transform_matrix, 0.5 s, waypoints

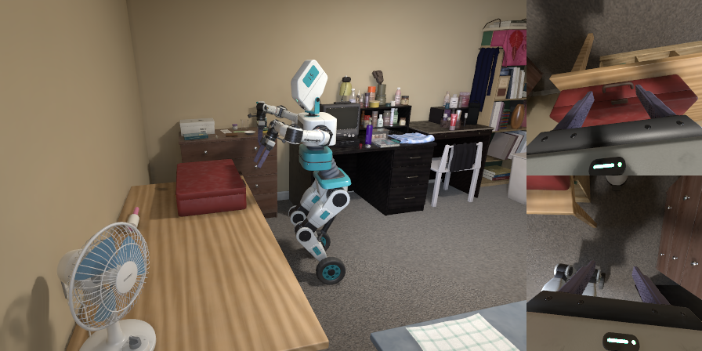R 396 -266 192, 7 0 -100, 2 -100 0, 88. L 442 175 170, 48 6 -88, -15 99 -1, 100. Base. Camera 551 2125 783, -7 -94 -34, -100 8 -2
right matrix: 0.998 0.019 0.068 0.396 0.019 -1.000 0.000 -0.266 0.068 0.001 -0.998 0.192; gripper: 0.088
left matrix: -0.866 -0.145 0.479 0.442 -0.131 0.989 0.063 0.175 -0.483 -0.008 -0.875 0.170; gripper: 0.100
base: 0.000 0.000 0.000

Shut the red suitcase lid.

right matrix: 0.998 0.019 0.068 0.396 0.019 -1.000 0.000 -0.266 0.068 0.002 -0.998 0.192
left matrix: -0.904 -0.146 0.402 0.431 -0.135 0.989 0.057 0.173 -0.406 -0.003 -0.914 0.176
